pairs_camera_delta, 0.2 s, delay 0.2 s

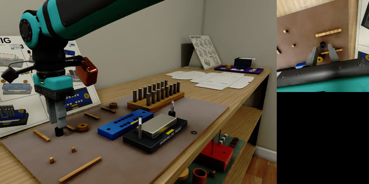R -210 75 494, 1 96 28, -77 -17 62, 32. Camera 258, -1 -96 -28

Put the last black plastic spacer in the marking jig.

position x=+0 y=+19 z=+6
